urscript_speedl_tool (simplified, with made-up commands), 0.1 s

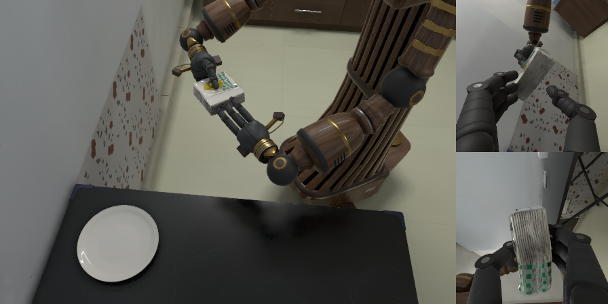R -29 818 800, 34 0 -94, 0 100 0, 29, tips 0 -23 144, 23 23 146, 0 23 146, -23 23 146. L 20 812 710, -51 8 86, 45 87 18, 48, tips 0 34 145, 23 -31 146, 0 -31 146, -23 -31 146. Camera 1713, 1 82 58, 100 -1 0

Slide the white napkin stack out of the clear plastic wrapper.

right: speedl(in_tool([0.000, 0.000, 0.000, 0.00, 0.00, 0.00]), a=5)
right: rq_move(227)
right: set_thumb([0.000, 0.000, 0.000])
right: set_index([0.000, 0.000, 0.000])
right: set_middle([0.000, 0.000, 0.000])
right: set_ring([0.000, 0.000, 0.000])
left: speedl(in_tool([0.002, 0.000, 0.007, 0.09, 0.11, 0.71]), a=5)
left: rq_move(154)
left: set_thumb([0.000, 0.000, 0.000])
left: set_index([0.000, 0.000, 0.000])
left: set_middle([0.000, 0.000, 0.000])
left: set_ring([0.000, 0.000, 0.000])
